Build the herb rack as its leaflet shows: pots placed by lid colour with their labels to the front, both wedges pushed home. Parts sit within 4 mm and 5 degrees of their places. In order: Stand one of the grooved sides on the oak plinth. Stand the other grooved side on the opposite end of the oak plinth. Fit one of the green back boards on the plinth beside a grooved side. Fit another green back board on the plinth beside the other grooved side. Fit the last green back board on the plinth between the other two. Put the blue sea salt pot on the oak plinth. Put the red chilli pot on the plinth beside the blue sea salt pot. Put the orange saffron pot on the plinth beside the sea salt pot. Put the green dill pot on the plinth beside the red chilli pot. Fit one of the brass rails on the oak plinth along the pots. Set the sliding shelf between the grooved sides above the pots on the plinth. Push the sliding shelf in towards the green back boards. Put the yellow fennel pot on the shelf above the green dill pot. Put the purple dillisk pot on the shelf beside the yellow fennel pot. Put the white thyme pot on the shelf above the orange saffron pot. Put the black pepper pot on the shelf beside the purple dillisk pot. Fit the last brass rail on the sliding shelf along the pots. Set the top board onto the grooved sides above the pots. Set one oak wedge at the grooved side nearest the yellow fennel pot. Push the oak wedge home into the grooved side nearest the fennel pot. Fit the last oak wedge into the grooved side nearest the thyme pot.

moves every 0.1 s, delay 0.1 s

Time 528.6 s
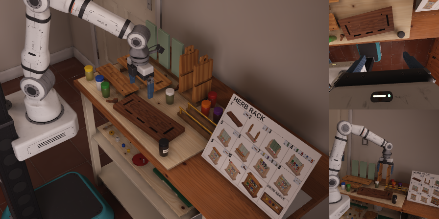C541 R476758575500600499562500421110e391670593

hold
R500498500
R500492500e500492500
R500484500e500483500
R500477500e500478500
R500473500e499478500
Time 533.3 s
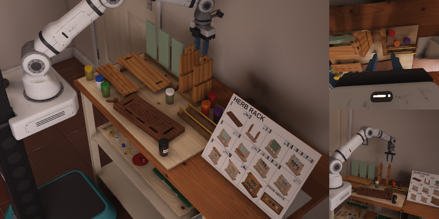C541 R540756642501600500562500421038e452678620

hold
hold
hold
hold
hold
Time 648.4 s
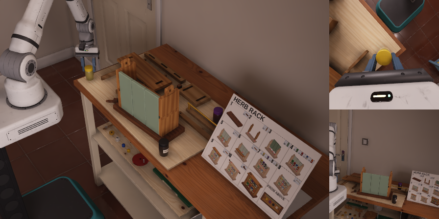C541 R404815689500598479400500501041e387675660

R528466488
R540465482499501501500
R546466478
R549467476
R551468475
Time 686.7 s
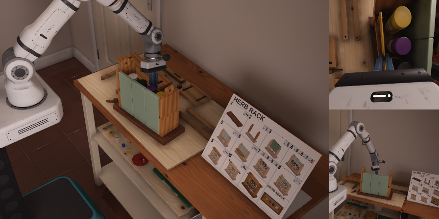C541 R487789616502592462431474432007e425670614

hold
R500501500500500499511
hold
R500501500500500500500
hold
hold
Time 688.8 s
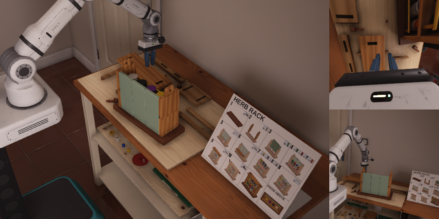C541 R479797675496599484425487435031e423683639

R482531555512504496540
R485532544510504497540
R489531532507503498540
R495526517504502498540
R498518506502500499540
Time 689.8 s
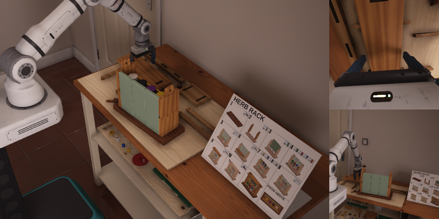C541 R472815696501600499421500438110e423693650

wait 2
R501501500501500504500
R501502500502500508500
R502503500502500509500
R501503501502501507500
R500505500501501504500
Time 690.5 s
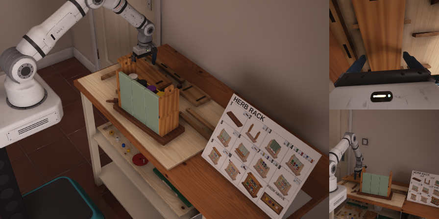C541 R472816696491600501422493438110e426697649

R500506500501500502500
R500505500
R499504500
R498502499
R497501498500500499500
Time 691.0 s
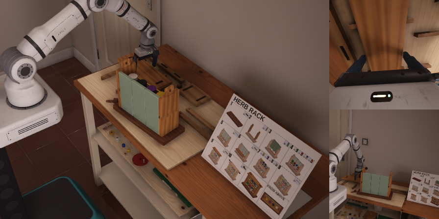C541 R472819696488599503421492439110e427699649

R497500498501500498500
R498500498502500498500
R499501499502500498500
R499501499502500497500
R499502499502500497500
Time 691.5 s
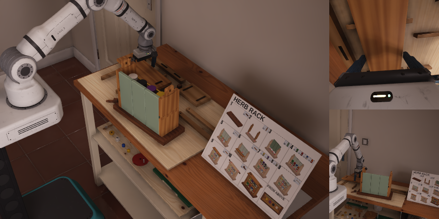C541 R471819696491599505421496438110e426696648

R499504499
R499507499501500499500
R499507500
R499506500
hold
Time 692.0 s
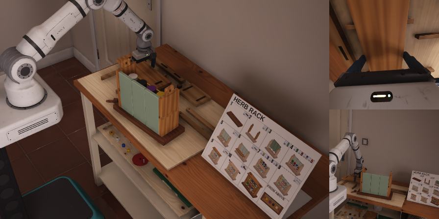C541 R471820695494600507421500438110e426696648

hold
hold
R500501500497500498500
R500500500495500496500
R500500500494500496500
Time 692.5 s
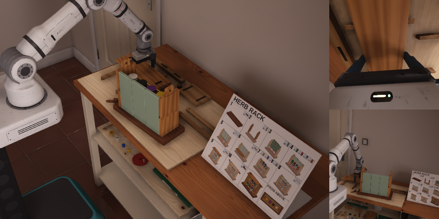C541 R471821695496600505421500438110e425696649

R500500500495500496490
R500500500497500497490
R500499500499500499490
R500499500
R500498500
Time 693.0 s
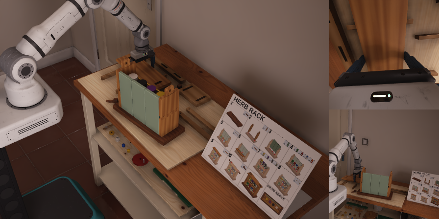C541 R471821695501600499421500439110e424697651

R500490499
R502480496
R506466486
R510455476
R514450467
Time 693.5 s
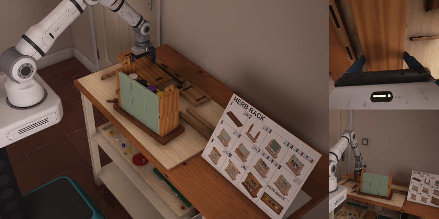C541 R473809690501600499421500438109e422687645

R516451462
R516453458
R514454457
R513454456500499500500
R513455455
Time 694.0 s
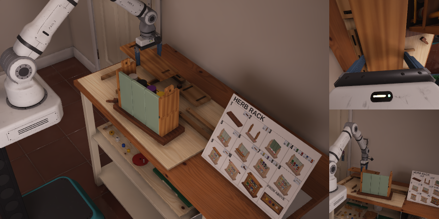C541 R481784668501600499422500438109e419670628

R511456453
R509457451499499500500
R505460449
R501463448500498500500
R497467445500497501500
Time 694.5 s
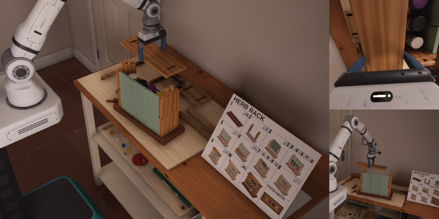C541 R485763642501600499423500436109e411658611

R495471443500496500500
R492479443499496500500
R490486446499496500500
R490497457499496500500
R493507469500497500500
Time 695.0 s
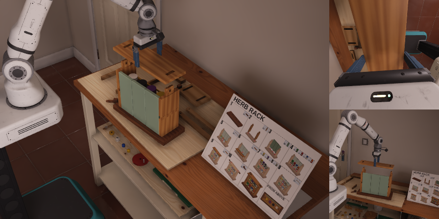C541 R481753614501600499428500431109e401650598

R497513484
R499513495
R500508500
hold
hold
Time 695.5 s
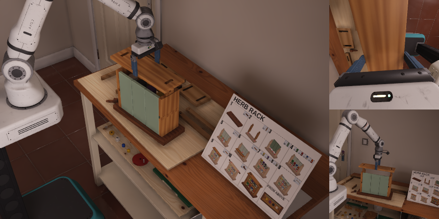C541 R480759610501600499429500430109e403650597

R500499500
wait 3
R499502500
R500505499
R500506499
R500507500
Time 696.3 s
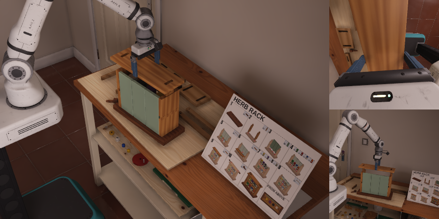C541 R480760610501600499429500430109e404651597

R499508500
R500510500
R500513500
R499515500
R499514500
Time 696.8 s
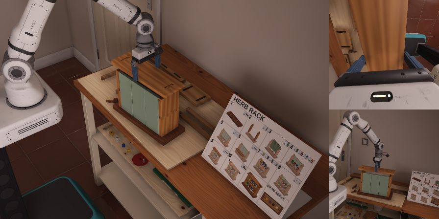C541 R480766610501600499429500430110e407653597

R499512500
R500507500
hold
hold
R500501500500499501510
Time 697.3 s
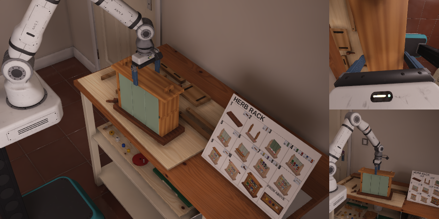C541 R480770610501600499429500430110e409654598

hold
hold
R500501500500500500500
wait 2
R500499500
R500497500
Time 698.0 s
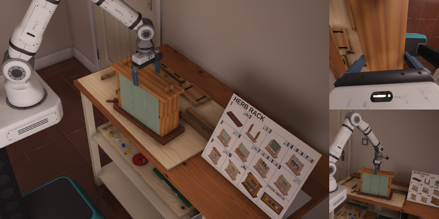C541 R480770610500600499429500429110e409654598

R500495500
R500495500
R500495500
R500495500
R500494500
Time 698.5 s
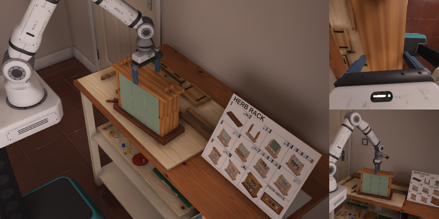C541 R480768610500600499429500429110e408653597

R499494500
R499495500
hold
hold
hold
hold
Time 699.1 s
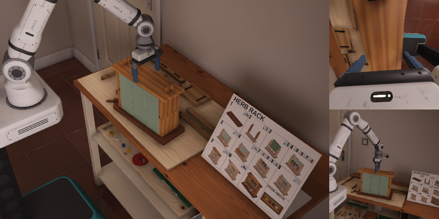C541 R480766610500600499429500429110e407653597

hold
R501492501
R503485504
R510485514499501501500
R517490524
R521497530499501502500
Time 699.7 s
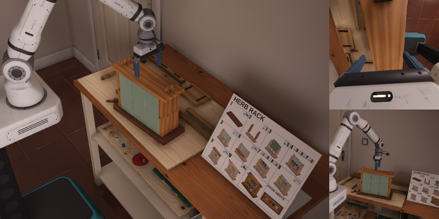C541 R484761615500600498429498430110e408653600

R521502530499501502460
R521507531499501501460
R522511532499501501460
R522515532
R521519530500502500460
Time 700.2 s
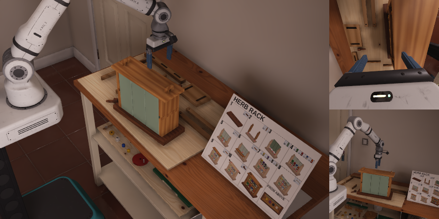C541 R495765632497600496427495432091e420663609

R520525531500502500460
R520531533500502500460
R521539535500503499460
R522544535501503499460
R520545534501503499500
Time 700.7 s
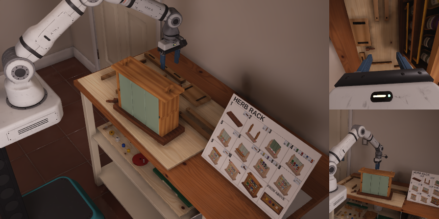C541 R506783650496600496424495435065e433681620

R519544532501503498500
R515540528501502498500
R513535523501502498500
R511532520502502498500
R509532518502502498500
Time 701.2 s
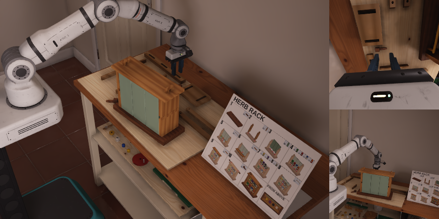C541 R514803664499600498421497438030e442702629

R508532515
R506531511501501498500
R503525506
R501516502
R500507500
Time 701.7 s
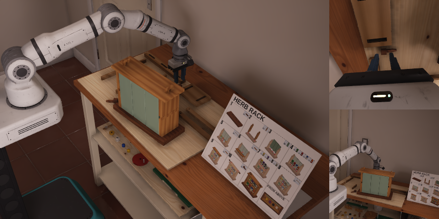C541 R517817669501600499420500440030e445714633

hold
R500500500
hold
hold
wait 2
R500507500
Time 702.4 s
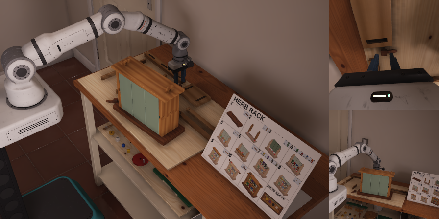C541 R517818669501600499420500440030e445714633

R500514500
R499517500
R500513500500500500470
R500508500
hold
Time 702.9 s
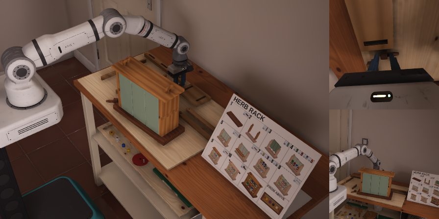C541 R517825669501600499420500440023e446719633

hold
hold
hold
R499498499
R500490498
R501479495500502500500
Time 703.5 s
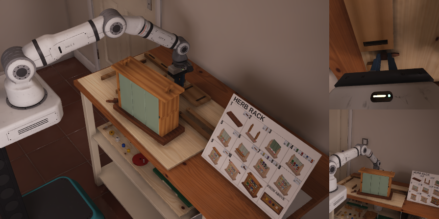C541 R517824669501600499420500440019e446718633

R503466484500508500500
R505457470500515500500
R507453459500520501500
R507454453500522501500
R507456451499523500500
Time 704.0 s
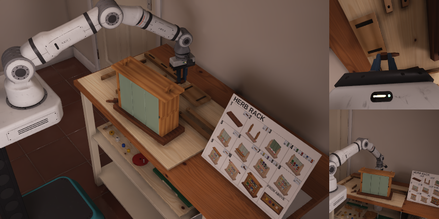C541 R520802653500600499407500464019e444700623

R505457449499524500500
R504457448500524500500
R503458448500523500500
R501458448500523500500
R500459448500523501500
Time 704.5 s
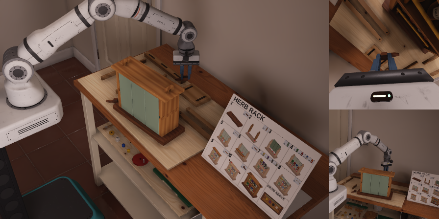C541 R522780625500600499400500506019e439684607

R498459447500524501500
R497461446499524500500
R494464445499523500500
R492468443500523500500
R489477441500523500500
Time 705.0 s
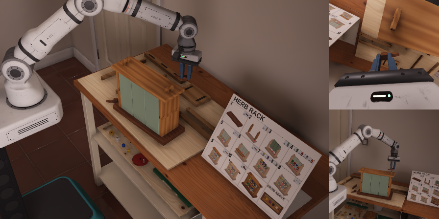C541 R520760596500600499412500548019e432672592

R487486442500522500500
R487501453499518500500
R489514466499513501500
R494519483499507501500
R499517495
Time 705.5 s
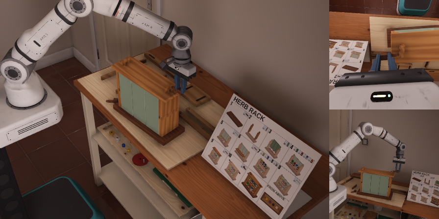C541 R514762575499600499430500571019e429669582

R500510500
hold
hold
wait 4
R497501503
R494501505500501499500
